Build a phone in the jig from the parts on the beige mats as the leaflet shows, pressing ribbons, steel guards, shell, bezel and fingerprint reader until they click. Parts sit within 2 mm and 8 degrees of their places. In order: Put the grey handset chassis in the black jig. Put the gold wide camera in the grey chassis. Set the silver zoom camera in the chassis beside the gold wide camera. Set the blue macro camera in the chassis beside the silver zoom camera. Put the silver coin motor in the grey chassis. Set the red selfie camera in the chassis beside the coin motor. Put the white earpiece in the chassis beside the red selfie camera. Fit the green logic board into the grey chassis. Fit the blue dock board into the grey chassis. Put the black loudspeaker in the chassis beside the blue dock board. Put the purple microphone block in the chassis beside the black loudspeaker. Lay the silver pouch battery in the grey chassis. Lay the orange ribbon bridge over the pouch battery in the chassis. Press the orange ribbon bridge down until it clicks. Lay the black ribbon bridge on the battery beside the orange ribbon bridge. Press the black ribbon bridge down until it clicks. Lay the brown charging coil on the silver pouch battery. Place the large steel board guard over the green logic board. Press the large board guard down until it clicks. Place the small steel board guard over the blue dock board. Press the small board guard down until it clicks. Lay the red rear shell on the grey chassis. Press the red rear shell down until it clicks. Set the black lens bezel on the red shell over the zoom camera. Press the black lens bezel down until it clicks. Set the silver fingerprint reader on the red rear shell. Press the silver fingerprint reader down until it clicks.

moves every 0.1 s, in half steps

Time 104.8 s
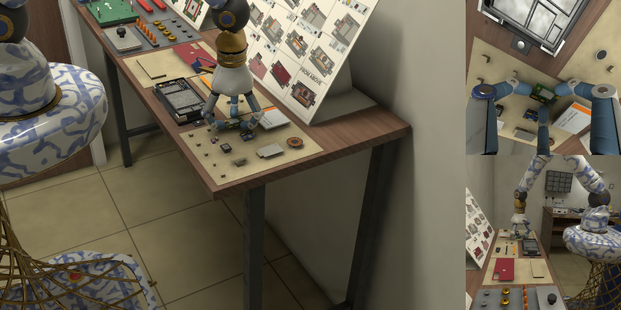C536 R498654489500600499590500544040t500472633i524514632m476514633e451525496

hold
R500500500t500504500i498499500m503499500
Rt500506500i496498500m505498500
hold
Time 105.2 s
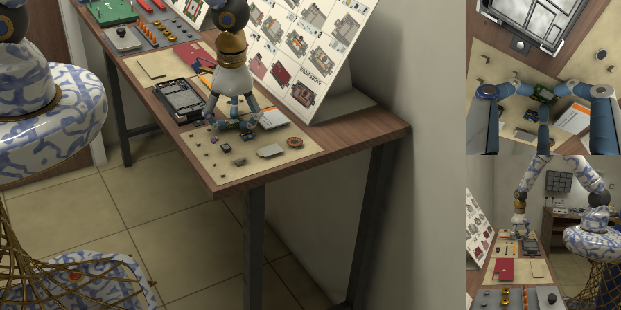C536 R498654489501600499590500544033t500476633i522513632m479513633e451525496

Rt500504500i496498500m504497500
Rt500503500i496498500m504497500
Rt500498500i499499500m500499500
Rt500500498i498498498m503499498
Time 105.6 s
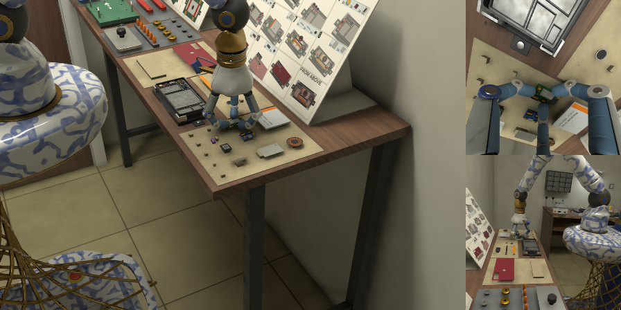C536 R498654489501600499590500544029t500478633i520512633m480511633e450525496

Rt500501498i496497497m505498497
hold
Rt500503499i495498498m505498498
hold
hold
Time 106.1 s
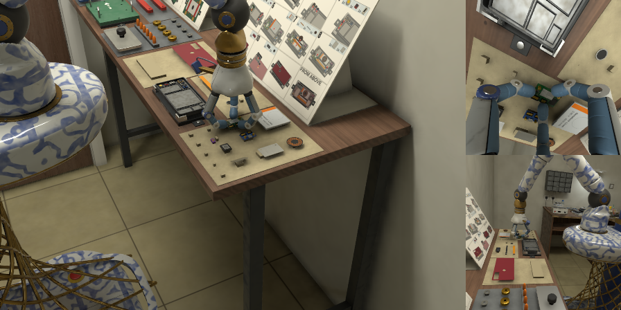C536 R498654489501600499590500544028t500477632i520511632m481510632e451525496

R500498500
R500496500
R500488500
R497482501
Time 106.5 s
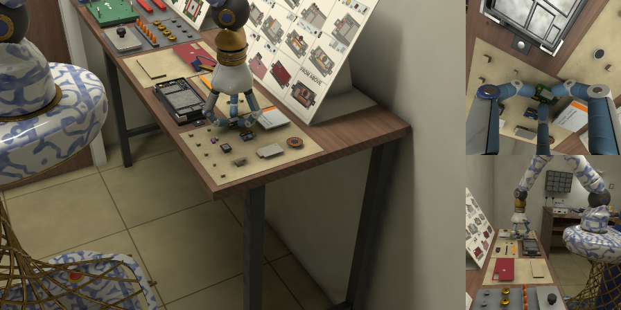C536 R498653489501600499590500544028t500477632i520511632m481510632e450524496

R490476509
R479474519e472482514
R465476531e465478520
R452482543e460478522
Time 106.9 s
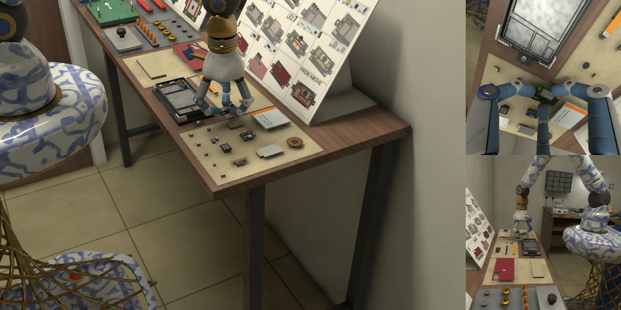C536 R493647494501600499590500544028t500477632i520511632m481510632e444520498

R439488552499498502500
R431494562
R424498568
R421500569
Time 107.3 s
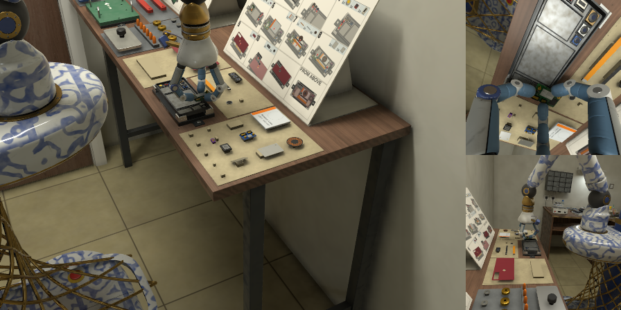C536 R478646507500600499590500544028t500477632i520511632m481510632e434516504

R424500568
R428500563
R440502555
R451504544
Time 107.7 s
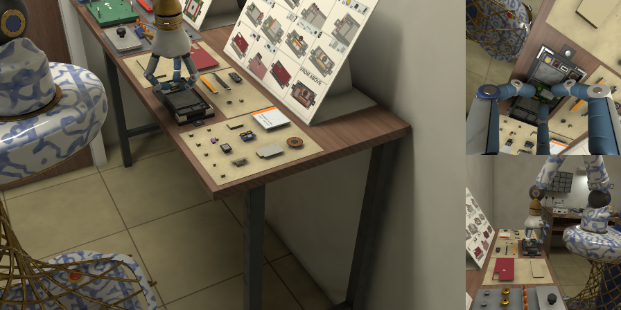C536 R464647520501600498590500544028t500477632i520511632m481510632e425513509

R466506529
R478506517
R490504509
hold
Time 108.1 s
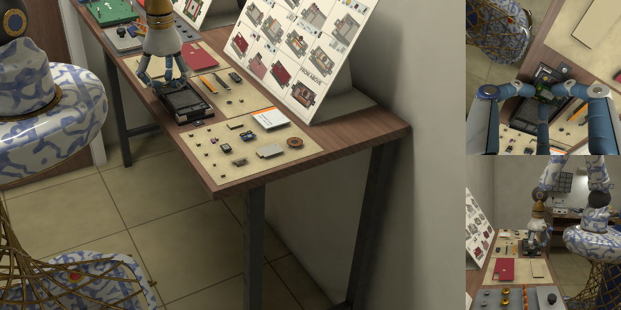C536 R460648523500600499590500544028t500477632i520511632m481510632e422514511

R500500500502500501500
hold
hold
hold
R502504501
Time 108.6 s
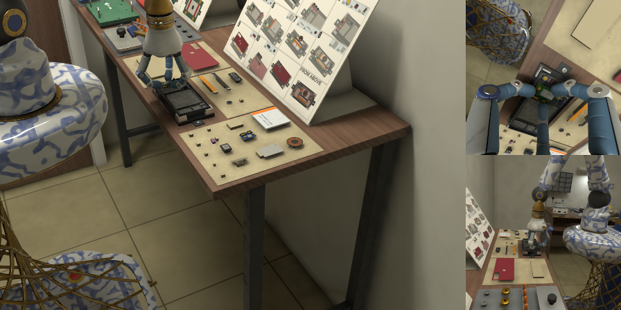C536 R460648523500600499590500544028t500477632i520511632m481510632e423513510

R504506500500502500500
R504506500
R502504501500502500500
R500504500
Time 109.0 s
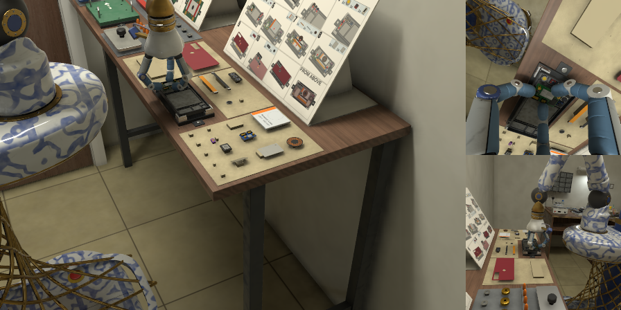C536 R460649523500600499590500543028t500477632i520511632m481510632e424514511

hold
hold
hold
R501496498
hold
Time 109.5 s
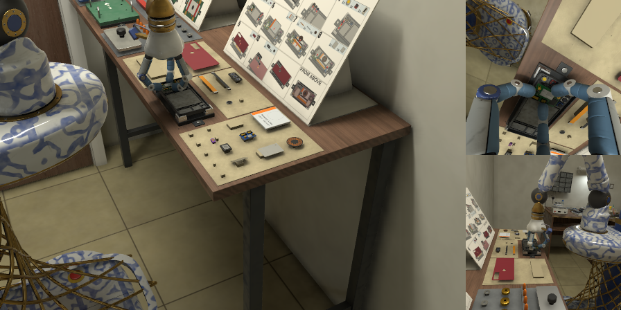C536 R460649523500600499590500543028t500477632i520511632m481510632e424514511

hold
R500502500
hold
hold
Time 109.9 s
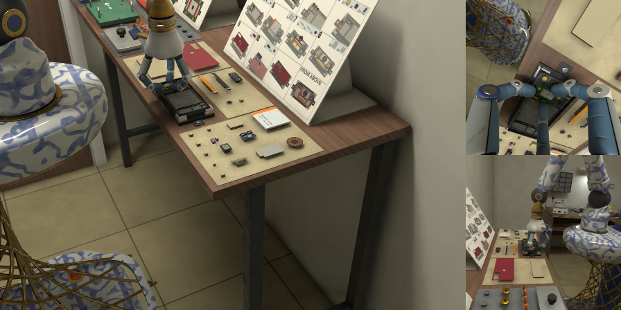C536 R460649523500600499590500543028t500477632i520511632m481510632e424514511

hold
Rt500501499i497499498m502499499
Rt500501500i499500500m501500500
Rt500499500i501501500m499501500
Rt500498500i502501500m498501500
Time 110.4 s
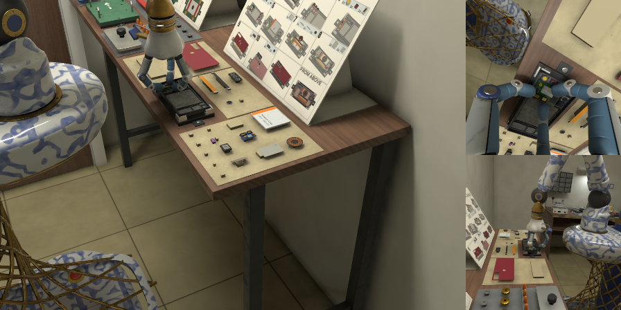C536 R460649523500600499590500543029t500477632i520511632m481510632e424514511

Rt500495500i504502500m495503500
Rt500494500i505503500m494504500
hold
hold
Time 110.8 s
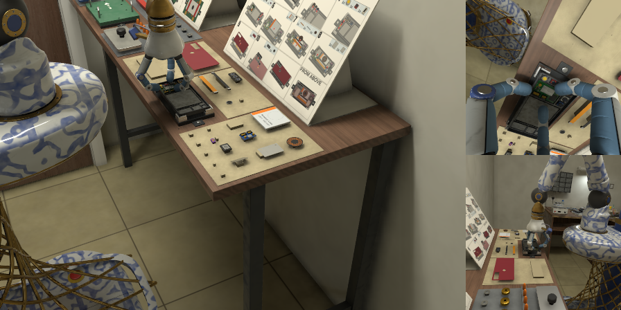C536 R460649523500600499590500543042t500471632i525514632m475514632e424514511

hold
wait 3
R503490497500492500500
R508484492500482500500
R519482480500472500500
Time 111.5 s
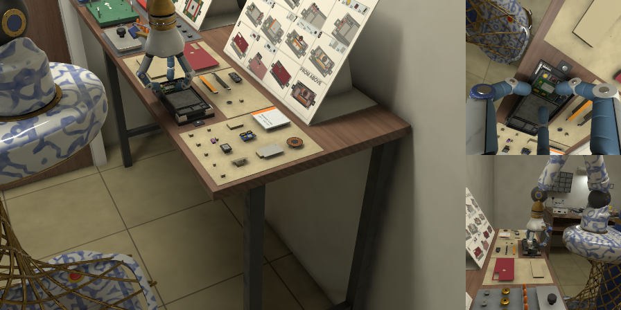C536 R461647522500600499588500548042t500471632i525514632m475514632e424513510

R534486466500464500500t500504500i497499500m502499500
R549490451500462500500t500506500i496498500m504498500
R558494440500462500500i496498500
R565498434500464500500t500500499i499500500m501500500
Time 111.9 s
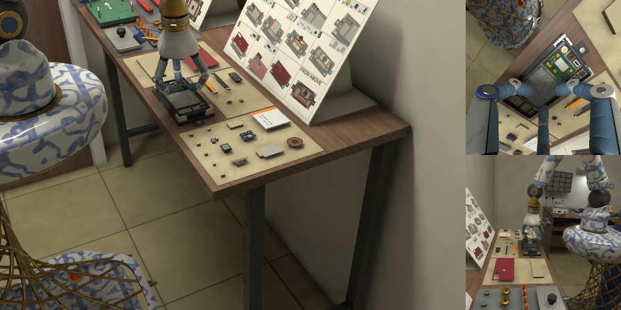C536 R470645513500600500572500570034t500476632i522513632m478513632e430513502

R571498430500462500500t500501499i497498498m503498498
R573500429498462499500t500498500i499500500m501500500e542514468
R572500428498462499500t500501500i497498499m503498499e541516470
R571500430498462499500t500503499i495497498m505497498
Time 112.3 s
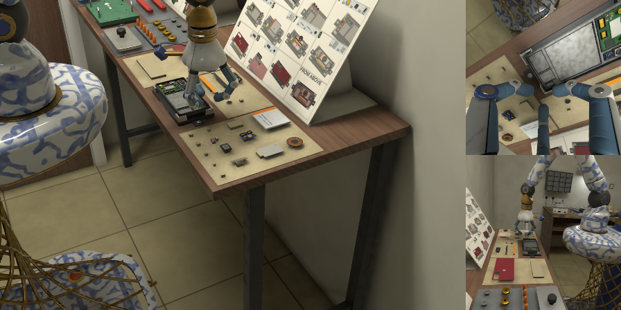C536 R485645498500600499550501587032t500475632i520512632m479512632e439516495

R572500428500462500500t500500501i500500501m500500501
R567504433501462498500t500502500i498499500m502499500
R563506438499464497500t500499501i503502502m498501502
R553510446499462497500i502501501
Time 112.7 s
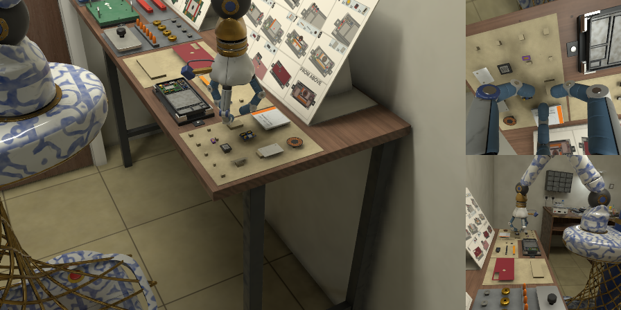C536 R499646484500600499524501597028t500477632i518511632m481511632e448520485

R541516459500464500500
R523520475500468500500
R510520491499476497500
R503512499499486497500
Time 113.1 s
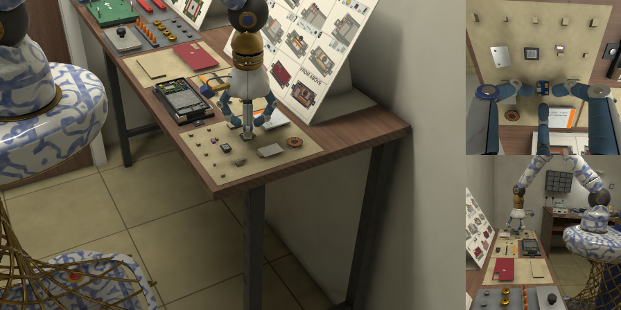C536 R505650478500600499501501600031t500476632i520512633m480512633e454524480

hold
hold
hold
hold
R500504500
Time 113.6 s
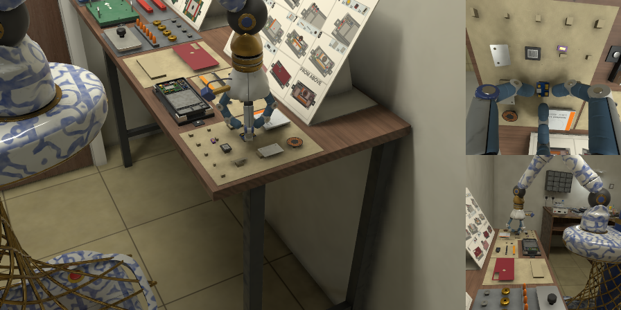C536 R505650478500600499499501600031t500476632i520512633m480512633e454524480

R501510498
R501514498
R501514498
R500510500500502500500
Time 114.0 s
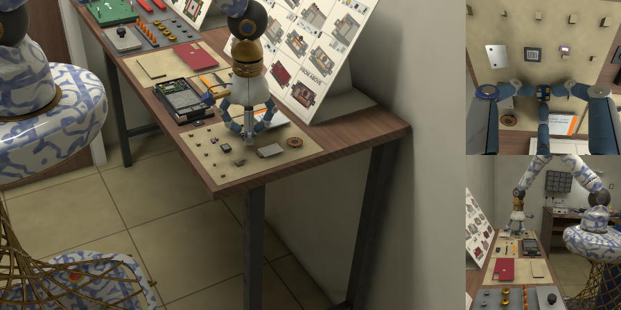C536 R506653478500600499499501600031t500476632i520512633m480512633e456526480

R500508500
hold
hold
hold
Rt500505500i496498500m504497500
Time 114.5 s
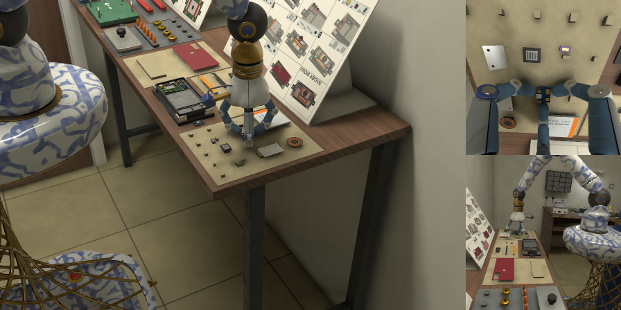C536 R506654478500600499500501600031t500476632i520512633m480512633e456526480

hold
Rt500505500i496498500m505497500
Rt500504500i496497500m505498500
Rt500498500i496497500m501500500
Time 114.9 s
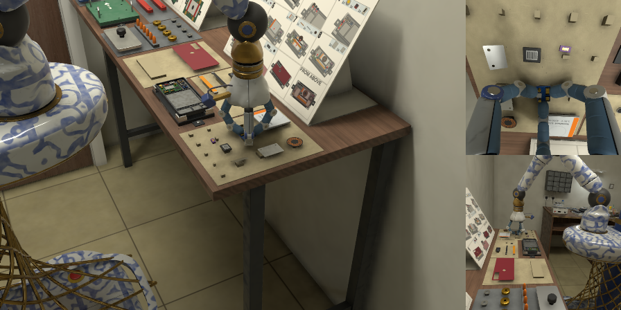C536 R506654478500600499500501600021t500481633i516509633m485509633e456526480

Rt500500499i498499498m502499498
Rt500502498i496498497m504497497
Rt500503498i499500498m502498498
Rt500502499i499499499
